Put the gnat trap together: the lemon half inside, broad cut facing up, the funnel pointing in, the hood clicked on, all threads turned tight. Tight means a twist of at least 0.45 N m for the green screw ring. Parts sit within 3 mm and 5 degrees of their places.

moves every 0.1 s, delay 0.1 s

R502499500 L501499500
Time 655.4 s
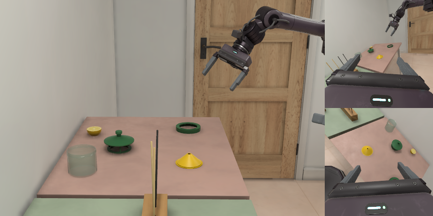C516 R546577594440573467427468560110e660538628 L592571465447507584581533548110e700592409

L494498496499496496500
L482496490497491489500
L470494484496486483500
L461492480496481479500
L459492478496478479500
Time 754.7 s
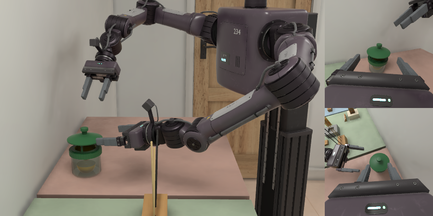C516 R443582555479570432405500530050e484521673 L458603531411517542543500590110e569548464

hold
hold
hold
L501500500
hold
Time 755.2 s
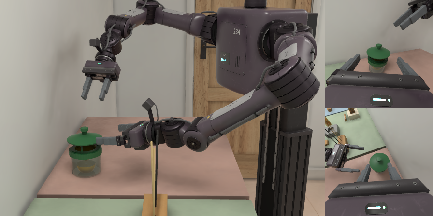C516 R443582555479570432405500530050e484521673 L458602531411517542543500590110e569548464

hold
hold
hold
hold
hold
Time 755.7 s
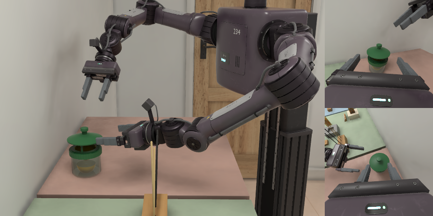C516 R443582555479570432405500530050e484521673 L458602531411517542543500590110e569548464

done
